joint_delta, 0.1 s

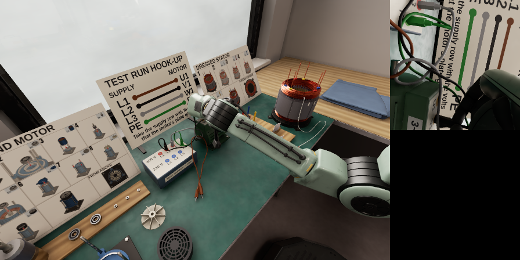R joints -18 13 97 -49 -62 -20, 703 16 960, 33 -80 -49, 93 37 2, 0, tips 22 46 127, 25 65 130, 8 52 78, -13 50 69. Torso joints 681. Camera 272 431 1362, 60 -47 -65, -66 -75 -7

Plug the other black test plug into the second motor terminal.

R502501489500500498501t503516491i504483489m500501500r500500499
